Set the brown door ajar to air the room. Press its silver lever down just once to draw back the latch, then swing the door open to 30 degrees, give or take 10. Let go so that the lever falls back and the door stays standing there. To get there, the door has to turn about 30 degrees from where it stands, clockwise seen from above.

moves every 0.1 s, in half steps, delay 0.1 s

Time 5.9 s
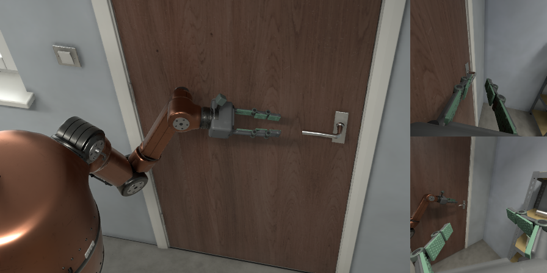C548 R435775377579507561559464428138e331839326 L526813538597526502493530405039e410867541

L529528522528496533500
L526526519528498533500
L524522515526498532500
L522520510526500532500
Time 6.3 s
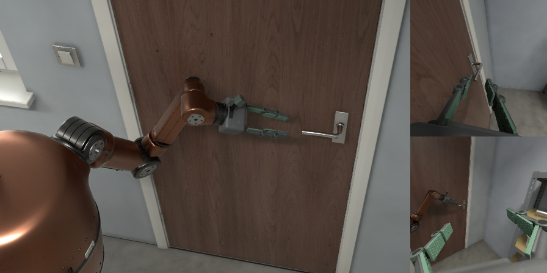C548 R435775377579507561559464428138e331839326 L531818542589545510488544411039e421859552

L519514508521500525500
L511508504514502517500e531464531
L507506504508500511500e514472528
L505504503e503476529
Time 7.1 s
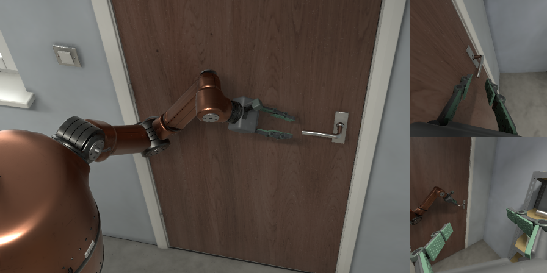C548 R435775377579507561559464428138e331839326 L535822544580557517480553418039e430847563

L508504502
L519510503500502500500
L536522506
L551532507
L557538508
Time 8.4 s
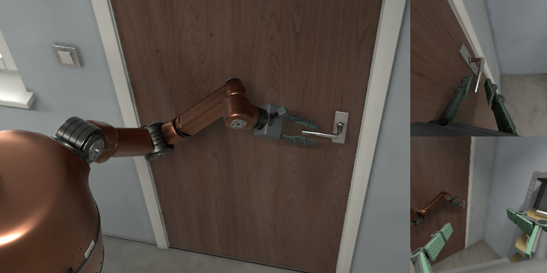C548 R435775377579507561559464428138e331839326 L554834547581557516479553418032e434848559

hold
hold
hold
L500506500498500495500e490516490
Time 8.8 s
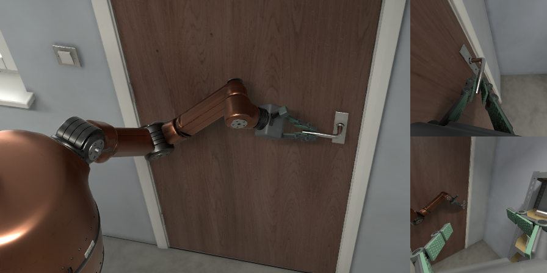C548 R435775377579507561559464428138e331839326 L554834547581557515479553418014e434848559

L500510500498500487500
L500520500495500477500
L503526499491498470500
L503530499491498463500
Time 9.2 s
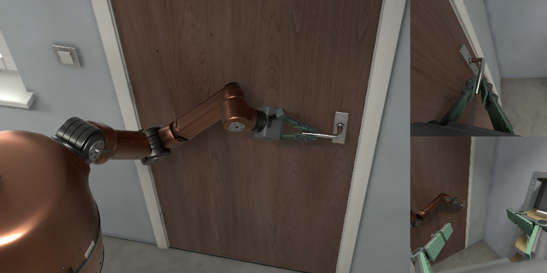C548 R435775377579507561559464428138e331839326 L554836547585551514482553417014e429852557

L505532498489498462500
L508532498488498459500
L509532496487498461500
L512532495487500461500e454536443
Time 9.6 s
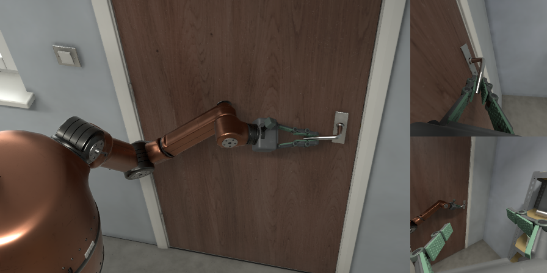C548 R435775377579507561559464428138e331839326 L555841547595528512495551414014e415862550

L515530494489500462500e466532441
L515530494489500462500e478524452
L515528494488498464500e489514474
L514522496489498474500e499506490
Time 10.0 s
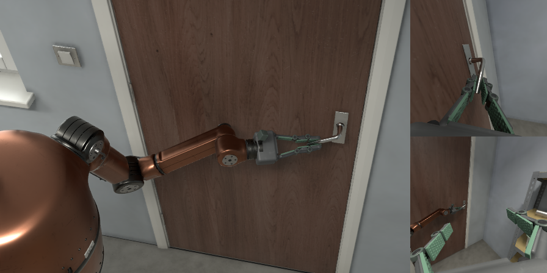C548 R435775377579507561559464428138e331839326 L558846546599503510508545411014e408867541

L510516499491498484500e506502494
L507514499492500493500e506500494
L506514497492500493500e503502495
hold
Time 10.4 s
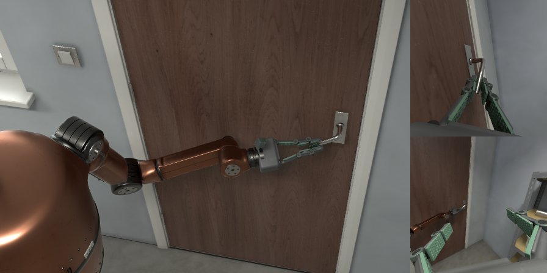C548 R435775377579507561559464428138e331839326 L559848546599491511514541410014e407867541

hold
hold
L503512490494502499500
L500512479494504499500
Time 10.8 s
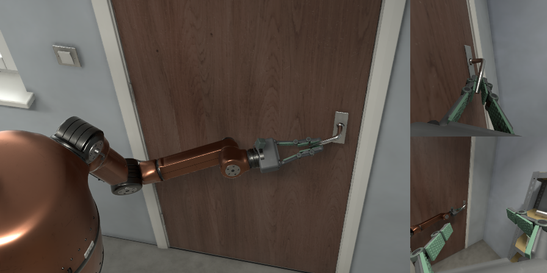C548 R435775377579507561559464428138e331839326 L559848546599490511514541410014e407868541

L491512461494508499500
L483512443494510499500
L473510424495514502500
L464506412497518510500e466508484
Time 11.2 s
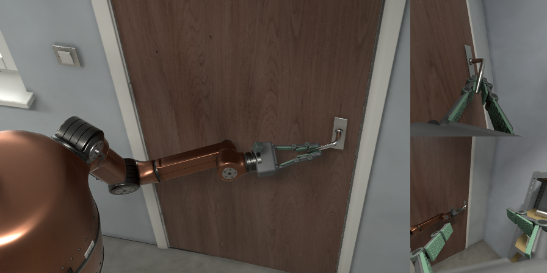C548 R435775377579507561559464428138e331839326 L556848539599490506510541409014e405868541

L455498414502518522500e466514466
L451490423508516532500e474520447
L449484427512514536500e487522445
L446484427513512534500e499516456
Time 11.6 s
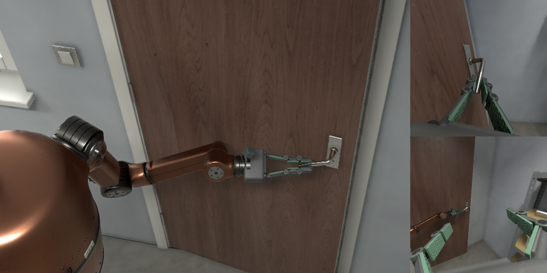C548 R435775377579507561559464428138e331839326 L547846524600504493492545411014e399869539

L442484423516514534500e508510473
L437482418516516534500
L434482416518516535500
L433480418519516533500e545490518
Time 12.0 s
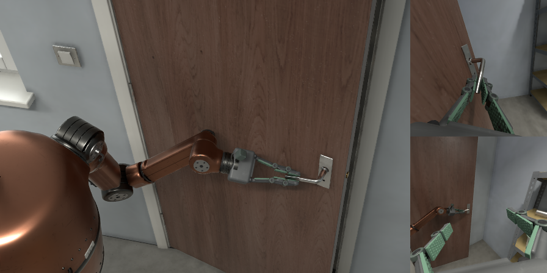C548 R435775377579507561559464428138e331839326 L536841509595526483471550419014e400870537

L435480424518516530500e558484527
R500500500 L438482430519514528500
L447484442517512523500
L458488452514508517500
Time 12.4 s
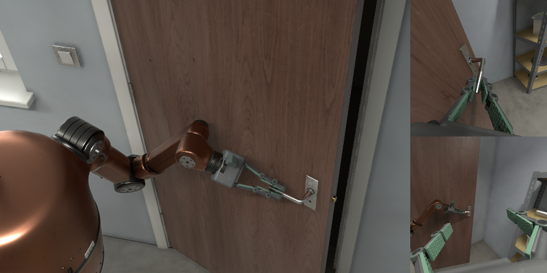C548 R435775377579507561559464428138e331839326 L523836496585546476452553430014e410867542

L472494469509504512500
L484498480507502508500
L494500490
hold
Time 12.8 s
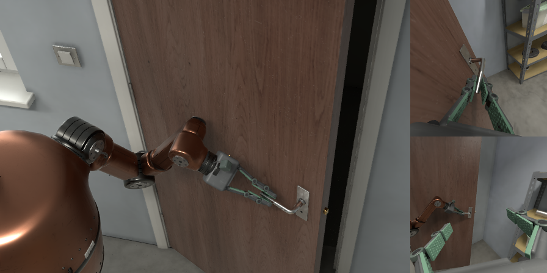C548 R435775377579507561559464428138e331839326 L517835490581554475445553436014e418864543

L501504498
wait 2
L501504498500496500526
L502502496500498500500
L501500494
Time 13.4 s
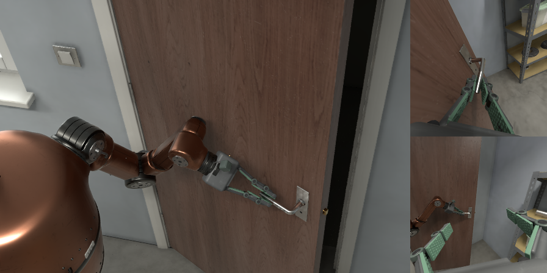C548 R435775377579507561559464428138e331839326 L517835490581554475445553436017e419864543

L501492494499500497523
L499484490497502496500
L498478483494504494523
L497466471491508491500
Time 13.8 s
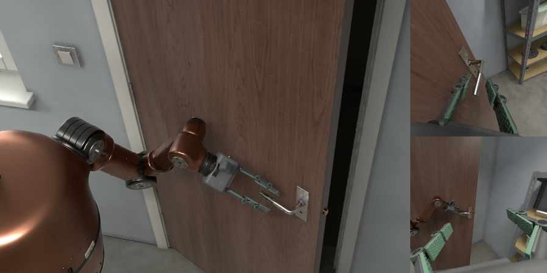C548 R435775377579507561559464428138e331839326 L517833488581552474445553435044e420864543

L496456461489510487531
L494446451486514483500e503508477
L495442447484516480518
L492444448484516480500
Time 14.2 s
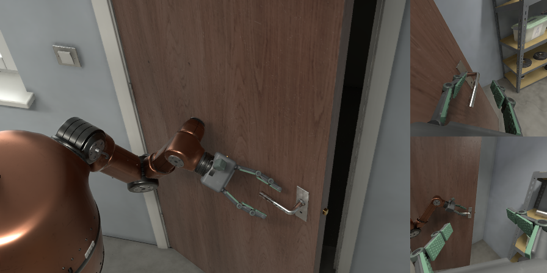C548 R435775377579507561559464428138e331839326 L517825481583543465445553435076e421865540

L492452452484514482500
L494466465489510487500
L496478477493506492500
L497490489
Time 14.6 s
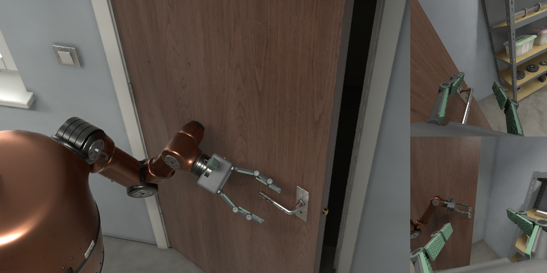C548 R435775377579507561559464428138e331839326 L515817473584531455445553435080e421866536

hold
hold
L500500500
hold
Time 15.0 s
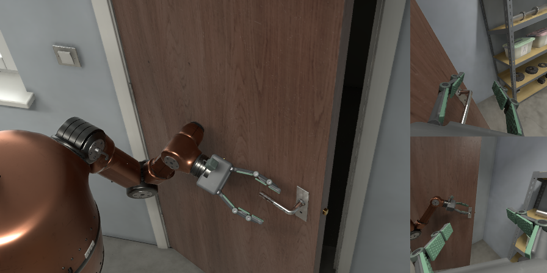C548 R435775377579507561559464428138e331839326 L515816472584530454445553435080e421867536

hold
hold
hold
hold
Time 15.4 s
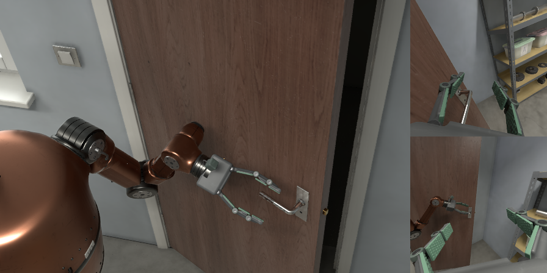C548 R435775377579507561559464428138e331839326 L515816472584530454445553435080e421867536

hold
hold
hold
hold
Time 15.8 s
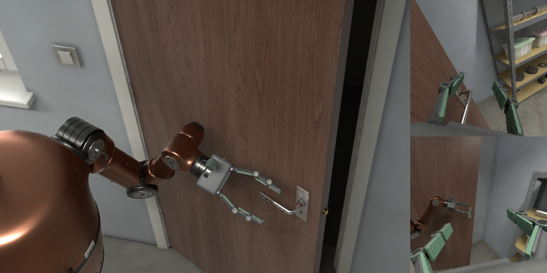C548 R435775377579507561559464428138e331839326 L515816472584530454445553435080e421867536

done
